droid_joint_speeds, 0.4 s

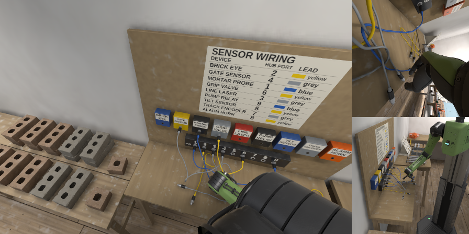R joints -23 26 92 -113 101, 101 -395 879, -55 18 -82, -37 -93 4, 15, tips 14 26 124, 15 68 126, 6 43 74, -10 41 66. Torso joints 918. Base. Head -34 46. Camera 117 -46 1675, 58 -39 -72, -56 -83 0

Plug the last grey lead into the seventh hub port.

[-0.01, 0.00, -0.14, 0.18, 0.02, 0.85, 0.000, 0.000, 0.000, 0.000, 0.000, 0.000, 0.000, 0.000, 0.000, 0.000, 0.000, 0.000, 0.000, 0.000, 0.000, 0.000, 0.00, 0.00]
